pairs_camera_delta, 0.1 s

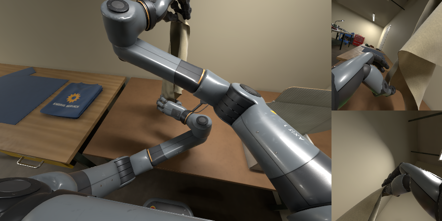R 49 -309 395, 67 -4 74, 32 -88 -34, 0, tips 16 41 124, 24 52 125, 6 50 126, -13 48 121. L 16 -55 611, -15 -44 89, 96 15 24, 55, tips 17 -12 124, 27 -83 125, 6 -82 124, -16 -83 121. Base. Head 9 49. Camera 626, 0 -66 -75

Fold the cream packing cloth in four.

R: position x=+0 y=+0 z=+0 thumb thumb_x=+3 thumb_y=+20 thumb_z=-7 index index_x=-1 index_y=-11 index_z=-4 middle middle_x=+0 middle_y=-8 middle_z=-4 ring ring_x=+0 ring_y=+0 ring_z=+0 | L: position x=+2 y=+1 z=+0 grip=-8 thumb thumb_x=+0 thumb_y=-4 thumb_z=+0 index index_x=+0 index_y=+4 index_z=+0 middle middle_x=+0 middle_y=+5 middle_z=+0 ring ring_x=+0 ring_y=+5 ring_z=+0 | base forward=+0 left=+0 turn_left=+0.0
